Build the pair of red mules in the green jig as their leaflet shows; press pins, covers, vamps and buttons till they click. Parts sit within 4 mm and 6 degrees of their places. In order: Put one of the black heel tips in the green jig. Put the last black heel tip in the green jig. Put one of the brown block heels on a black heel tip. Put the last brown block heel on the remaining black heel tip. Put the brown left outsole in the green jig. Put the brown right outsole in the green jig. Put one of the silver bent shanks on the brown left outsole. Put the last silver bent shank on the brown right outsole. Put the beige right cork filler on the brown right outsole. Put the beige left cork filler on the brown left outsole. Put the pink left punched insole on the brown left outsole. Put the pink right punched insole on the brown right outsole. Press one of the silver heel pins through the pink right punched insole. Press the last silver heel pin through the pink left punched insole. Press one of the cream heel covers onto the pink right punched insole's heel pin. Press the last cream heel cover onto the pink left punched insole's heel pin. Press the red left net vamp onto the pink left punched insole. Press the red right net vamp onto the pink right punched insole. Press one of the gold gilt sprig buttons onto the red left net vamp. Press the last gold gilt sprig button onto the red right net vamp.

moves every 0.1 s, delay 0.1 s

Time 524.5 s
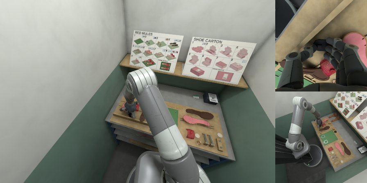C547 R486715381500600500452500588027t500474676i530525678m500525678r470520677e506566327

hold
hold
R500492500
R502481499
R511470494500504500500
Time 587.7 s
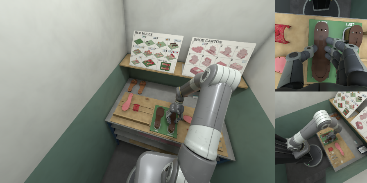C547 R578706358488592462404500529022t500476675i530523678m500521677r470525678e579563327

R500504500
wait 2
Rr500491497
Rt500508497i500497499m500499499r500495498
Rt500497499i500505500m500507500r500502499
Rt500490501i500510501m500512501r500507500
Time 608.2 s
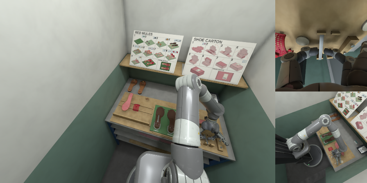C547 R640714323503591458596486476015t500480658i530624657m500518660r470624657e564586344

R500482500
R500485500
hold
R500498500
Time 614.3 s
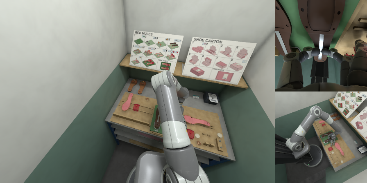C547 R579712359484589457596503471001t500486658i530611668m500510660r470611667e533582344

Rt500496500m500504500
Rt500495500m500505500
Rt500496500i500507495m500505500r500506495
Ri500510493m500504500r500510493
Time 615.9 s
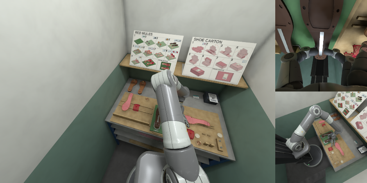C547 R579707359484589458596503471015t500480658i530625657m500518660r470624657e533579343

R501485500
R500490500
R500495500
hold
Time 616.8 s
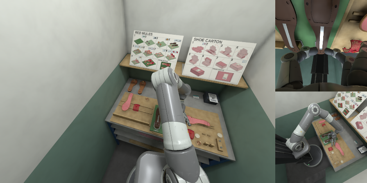C547 R579702359484589457596503471025t500475663i530621660m500524666r470623659e532576341

Rt500443511i500473516m500555509r500472516
Rt500458501i500480510r500480510
Rt500476495m500519497
Rt500488496m500511497
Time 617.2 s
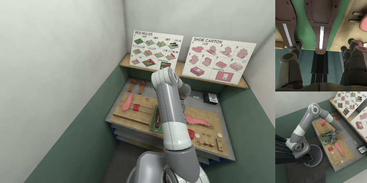C547 R579702359484589457596503471146t500414678i530592678m500584680r470592678e532576341

hold
R500498500t500500499i500495500m500497499r500495500
R500490500t500510499i500488500m500488500r500488500
R501481502501497500500t500511500i500489500m500488500r500489500
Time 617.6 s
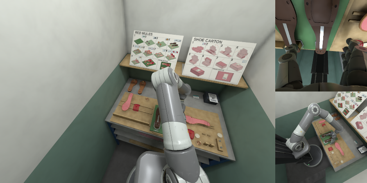C547 R579700359484589457596503471146t500413677i530584679m500582678r470584679e532574340

R507479512504487499500t500510499i500489499m500489499r500489499
R513484522506476498500t500508500i500489500m500489500r500489500e493489493
R517493528508470499500t500506500i500489500m500488500r500489500e495494496
R519502530509468500500t500506499i500488500m500488500r500488500
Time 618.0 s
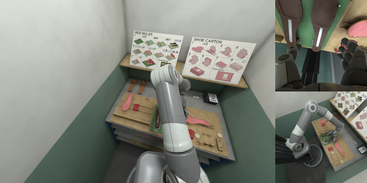C547 R583694366496592461600503497123t500423677i530571678m500569678r470571678e531570338

R520505531509466501500t500507499i500489500m500488500r500489500
R520505530509466502500t500508499i500489500m500488500r500489500
R520505530510467503500t500509500i500488500m500488500r500488500
R521506530509467504500t500510500i500488500m500488500r500488500
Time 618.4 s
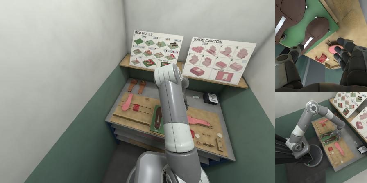C547 R592696380510597476588503547100t500432676i530557678m500554678r470557678e534568337

R521506530508466505500t500511500i500488500m500488500r500488500
R521506531508466507500t500511500i500488500m500488500r500488500
R522506530507467508500t500511500i500488500m500488500r500488500
R522506529506469508500t500510500i500488500m500488500r500488500
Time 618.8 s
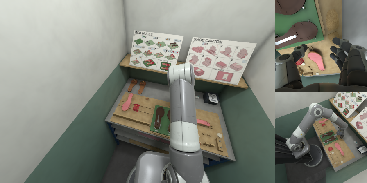C547 R603699395508599494547502588070t500445676i530541678m500538678r470541678e552568338

R518511525505473507500t500512500i500488500m500495500r500488500
R514515520503479506500t500512500i500495500m500495500r500494500
R508517511502487504500t500512500i500496500r500496500
R504515505502494502500t500512500
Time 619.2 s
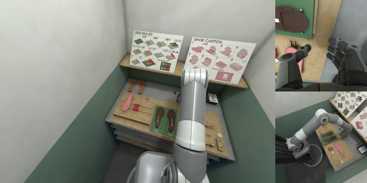C547 R608704404501600499518501598051t500456676i530531678m500531678r470531678e564573339

R501508501t500501500
Rt500507498i500495499m500495499r500495499
Rt500504500i500499500m500499500r500499500
Rt500505500m500501500
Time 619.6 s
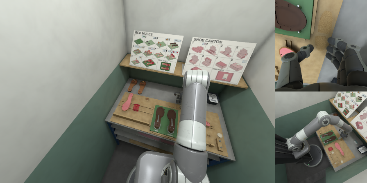C547 R609707404500600500515500599039t500465675i530527678m500527678r470527678e567576339

R500501500t500501500m500501500
R500507500t500507498i500497499m500497499r500497499
R499513501t500502500i500501500m500501500r500501500
R499517501
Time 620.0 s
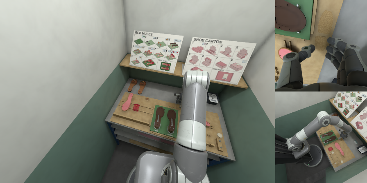C547 R609710405500600500515500599034t500470675i530527678m500527677r470527678e568578340

R500519501
R500516500
R500510500
R500505500
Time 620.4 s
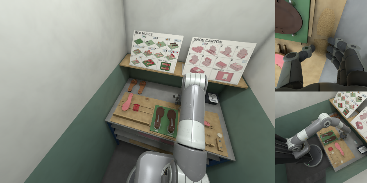C547 R609716405500600500515500599037t500468676i530529678m500529678r470528678e569582342

hold
R500502500
Rt500504500i500496500m500497500r500496500
Rt500510500i500495500m500490500
Rr500495500
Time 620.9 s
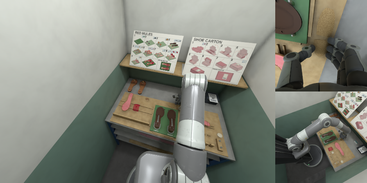C547 R609716405500600500515500599033t500470676i530526678m500526678r470526678e569582342

Rt500505500i500495500m500496500r500495500
R500502501500500500500t500506500i500495500m500501500r500495500
Rt500503500i500499500m500499500r500499500
Rt500505499i500500499m500497500
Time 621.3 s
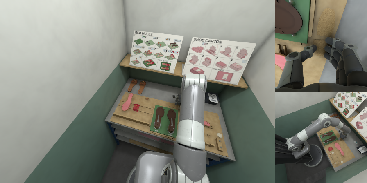C547 R609716405500600499515501599025t500474677i530521678m500522678r470521678e569583342

Rt500508497i500498499m500495499r500498499
hold
hold
hold
R500493500t500507498
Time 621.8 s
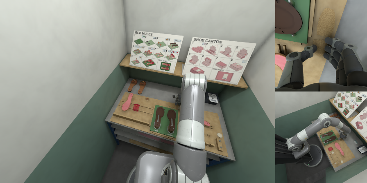C547 R609716405500600500515500599024t500475676i530519677m500522678r470520677e569583342

R498484499500498500500
R493476493500488500500
R486476486500478500500e493471487
R482484481500471500500
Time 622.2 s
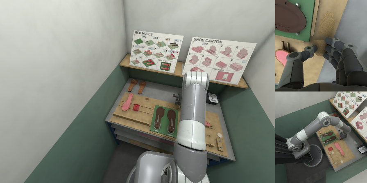C547 R606709403500600500502500600024t500476676i530519677m500523679r470520677e567573338

R478493479500468500500
R479497479500467500500
R479497479500466500500
R479497479499466500500
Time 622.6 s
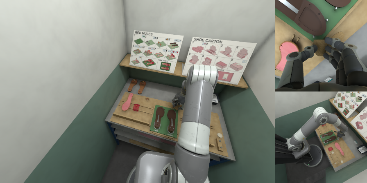C547 R598705395500600501460499592024t500476676i530519677m500523679r470519677e567565333

R479497479499467501500
R479498480500468501500
R481499480500470500500
R483503483500474500500
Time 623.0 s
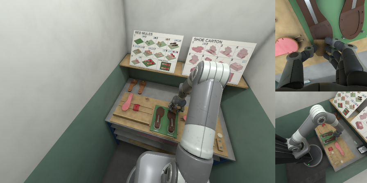C547 R588704384499600501416499555024t500476676i530519677m500523679r470519677e569556326

R487507487499480501500
R493510492499488501500
R496512496500494500500
R498508499500498500500
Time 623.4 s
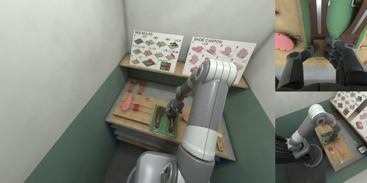C547 R583707379499600500405499531024t500476676i530519677m500523679r470519677e570557326

hold
hold
hold
R501503501500502500500
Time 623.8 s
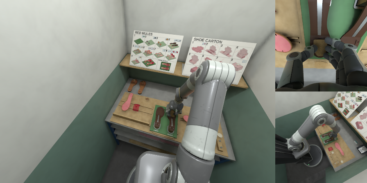C547 R583709379499600500405499530024t500476676i530519677m500523679r470519677e571557326

R501507502499504500500
R501508502499504500500
R500506501
hold
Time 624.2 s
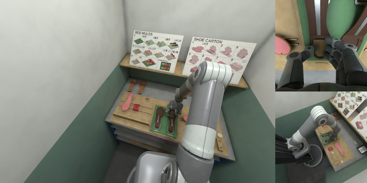C547 R583712380499600499406499534024t500476676i530519677m500523679r470519677e571560328

hold
R500501500
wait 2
Rt500502499i500502501m500496499r500503501
Rt500497500i500507501m500502499r500507501
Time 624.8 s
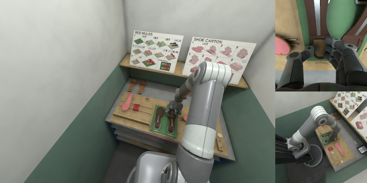C547 R583712380499600500406499534024t500476676i530519677m500523679r470519677e571560328

Rt500493500i500509501m500505499r500509501
Rt500492500m500506499r500509501
Rt500492501i500504500r500505501
Rm500502500
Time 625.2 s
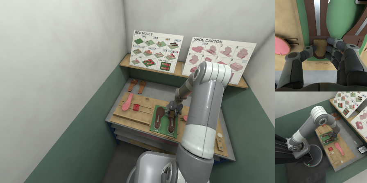C547 R583712380499600500406499534034t500471675i530528678m500528678r470527678e571560328

Rt500496501
Rr500503500
Rr500504500
Rt500497500
Rr500504501
